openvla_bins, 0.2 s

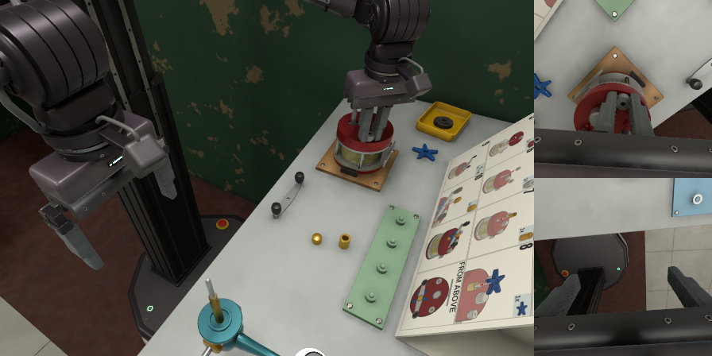R -162 51 400, 3 71 70, -51 61 -60, 110. L 193 -84 620, 3 72 70, -99 14 -10, 16. Base. Camera 489, -3 -71 -70

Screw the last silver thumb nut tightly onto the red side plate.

128 128 128 128 128 128 255 128 128 128 131 193 189 0 128 128 128
